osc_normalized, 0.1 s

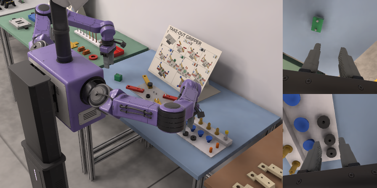R 431 -364 902, 0 0 -100, -100 1 0, 38. L 444 242 971, 1 0 -100, -91 -42 0, 40. Base. Camera -562 -1171 1938, 55 62 -56, 75 -66 1

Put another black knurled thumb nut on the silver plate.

[0.000, 0.000, -0.051, 0.000, 0.000, 0.000, 0.19, 0.000, 0.000, 0.000, 0.000, 0.000, 0.000, 0.14, 0.000, 0.000, 0.000]
